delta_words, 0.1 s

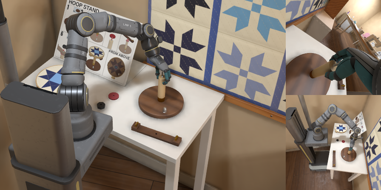R 98 1282 1554, 0 100 -1, 63 -1 -78, 29, tips 11 17 105, 21 60 105, 5 59 105. Base. Camera 1425, 1 66 75, 100 -1 0

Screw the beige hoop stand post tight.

R right 0 open 14t502491500i500509500m500510500 B500500500
